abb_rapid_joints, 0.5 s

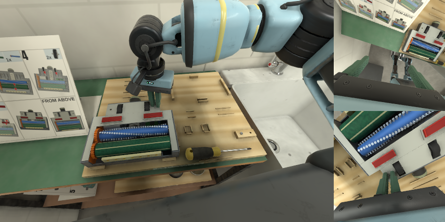R joints 133 18 -100 95 -77 83 -81, 496 -40 77, 0 0 -100, 41 91 -1, 8. L joints 162 58 -89 114 128 -113 65, 357 278 310, 0 0 -100, 0 -100 0, 110. Torso joints 374. Base. Head -12 52. Camera 199 -16 408, 60 -13 -79, -21 -98 0
T_ROB_R: MoveAbsJ [133.1,17.8,-100.5,94.6,-77.3,83.2,-81.3], vmax, fine, tool0;
T_ROB_R: g_MoveTo 7.7;
T_ROB_L: MoveAbsJ [161.9,57.8,-88.6,114.3,128.3,-112.9,64.8], vmax, fine, tool0;
T_ROB_L: g_MoveTo 110.0;
Set_torso [373.6];
Set_base [0.0,0.0,0.0];
Set_head [-12.0,51.9];

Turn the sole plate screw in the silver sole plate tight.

T_ROB_R: MoveAbsJ [135.6,17.0,-104.3,94.4,-74.8,80.1,-19.7], vmax, fine, tool0;
T_ROB_R: g_MoveTo 0.0;
T_ROB_L: MoveAbsJ [161.7,58.0,-88.8,114.5,128.1,-112.7,64.7], vmax, fine, tool0;
Set_torso [375.9];
Set_base [-0.2,-0.1,0.0];
